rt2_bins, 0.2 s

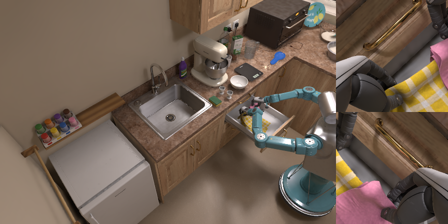R 733 -19 719, 16 7 -99, 98 9 16, 4, tips 16 40 123, 22 59 125, 5 58 125. L 731 137 720, 16 -7 -98, -98 8 -16, 2, tips 18 -42 123, 22 -58 125, 4 -60 125. Base. Camera 4 1466 2399, 54 -38 -75, -63 -78 -6

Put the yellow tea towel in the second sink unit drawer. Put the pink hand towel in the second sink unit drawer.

0 131 127 119 128 131 128 255 128 128 128 128 128 128 128 128 128 131 128 119 128 131 128 255 128 128 128 128 128 128 128 128 128 128 128 128
